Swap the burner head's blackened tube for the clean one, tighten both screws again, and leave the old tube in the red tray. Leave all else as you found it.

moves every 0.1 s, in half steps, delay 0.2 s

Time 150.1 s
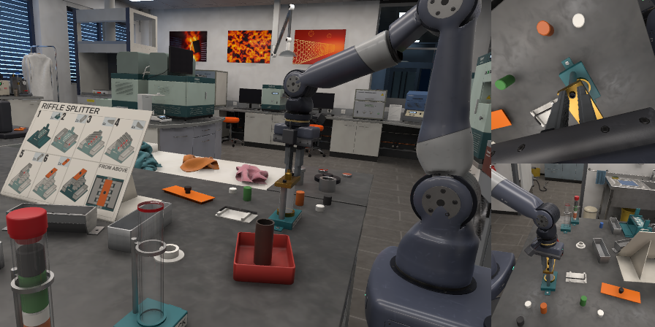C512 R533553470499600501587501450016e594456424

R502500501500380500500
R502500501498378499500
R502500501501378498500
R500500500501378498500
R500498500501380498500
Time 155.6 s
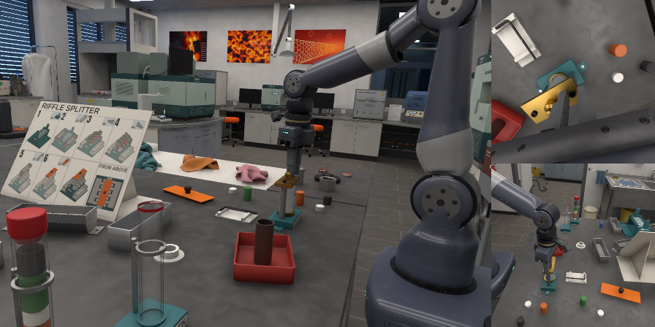C512 R533553470499600501550500587016e594456424

R502498501501380498500
R502500501500380500500
R500500500500378500500
R500500500501378498500
R500500500501380498500
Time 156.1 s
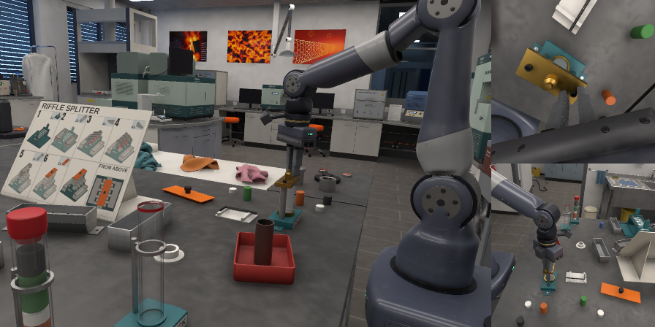C512 R533553470500600501443499582016e594456424

R502500501500380500500
R502498501500390500500
R502498501500428500500
hold
R500500500500496500500
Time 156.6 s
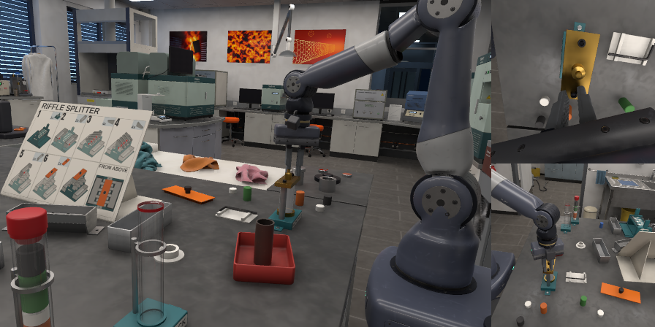C512 R533553470500600500402500480016e594456424

hold
hold
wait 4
R500500500500550500484
R500500500500600500500
R502500501500618500500
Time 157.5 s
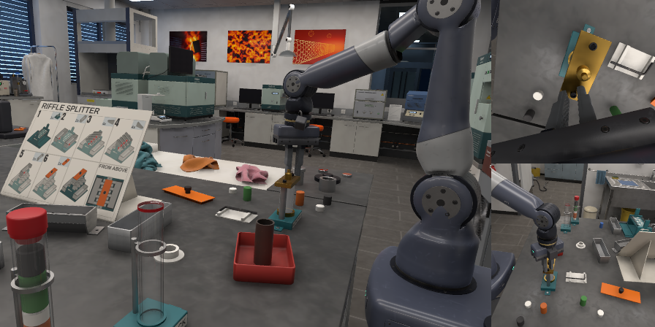C512 R533553470500600500402500480015e593456424

R502500501499620502500
R502500501499620502500
R502500501500622500500
R502500501500622500500
R502500501499620502500
